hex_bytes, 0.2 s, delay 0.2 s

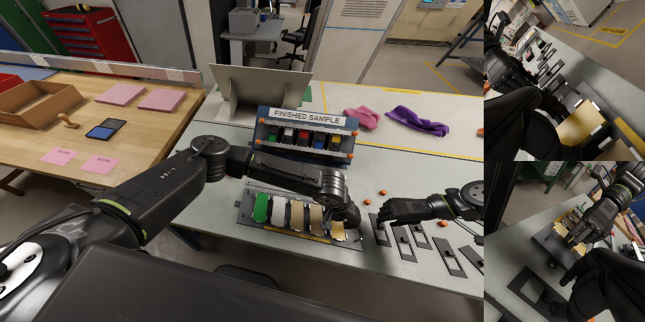R 438 508 157, 0 100 0, -98 0 19, 14, tips 13 21 104, 13 58 105, 6 37 62, -8 34 56, -18 33 50. L 296 520 161, 0 100 4, -98 0 22, 37, tips 12 -14 105, 19 -64 106, 6 -64 106, -9 -36 47, -18 -35 43. Base. Camera 1427, 0 79 62, 100 0 0

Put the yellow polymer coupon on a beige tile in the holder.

805802829800800800D3C8008008008008008008008008008008008008008008007FC7F97878008008006A87FF8317FF8007BD7FF8017BE7FF80181080E7FB80080E800800800
